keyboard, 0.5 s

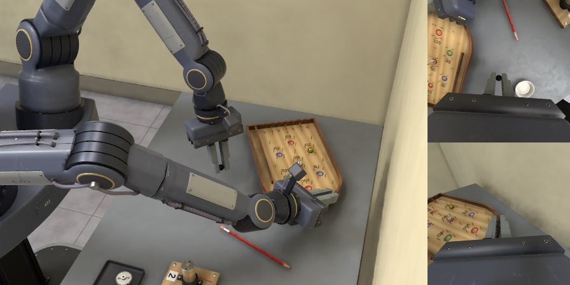R 209 853 778, 77 38 51, 57 -5 -82, 7. L -20 813 840, 10 98 -19, -92 2 -40, 13. Camera 893, -3 66 75, 100 4 0

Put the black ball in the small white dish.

R> a1 x7 L> a88 f15 w11 k4 q7 l1 x3
